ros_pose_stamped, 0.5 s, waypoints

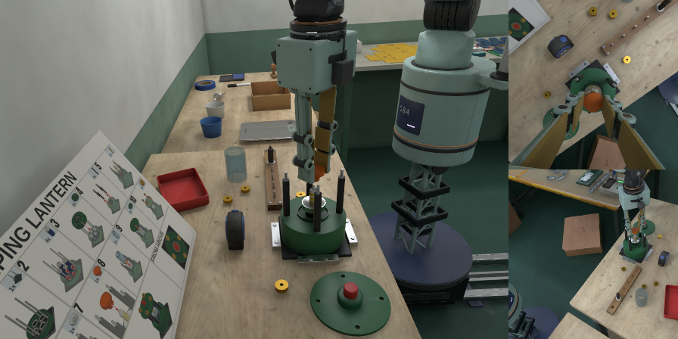R 754 448 178, 0 0 -100, -90 -44 0, 38. Base. Camera 1049 998 525, -26 -83 -49, -94 33 -6
pose: {position: {x: 0.7541, y: 0.4482, z: 0.1782}, orientation: {x: 0.848, y: -0.530, z: 0.000, w: 0.002}}
gripper: {position: 0.0376}
base: {forward: 0.0000, left: 0.0000, turn_left: 0.000}

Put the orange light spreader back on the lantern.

pose: {position: {x: 0.7543, y: 0.4480, z: 0.1698}, orientation: {x: 0.848, y: -0.530, z: 0.001, w: 0.000}}
gripper: {position: 0.0319}
base: {forward: 0.0000, left: -0.0001, turn_left: 0.000}
